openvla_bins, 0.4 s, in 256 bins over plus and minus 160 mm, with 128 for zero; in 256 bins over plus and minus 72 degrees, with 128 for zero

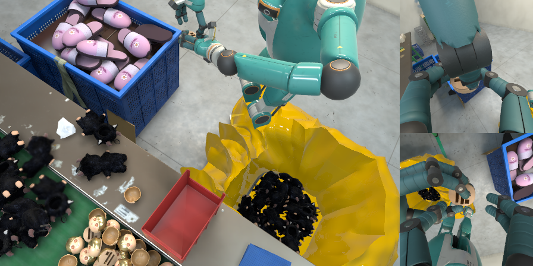R -30 -352 1050, -8 49 87, -62 -71 34, 67, tips 0 -43 146, 12 42 147, -12 42 147. L -25 -328 1066, -47 -55 69, 87 -16 46, 38, tips 0 28 145, 12 -20 144, -12 -34 147. Camera 1824, 6 -48 -87

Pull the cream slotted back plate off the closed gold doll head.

126 140 140 128 128 128 136 128 128 128 128 128 128 128 128 128 128 128 128 128 128 128 50 128 135 130 128 124 129 128 122 130
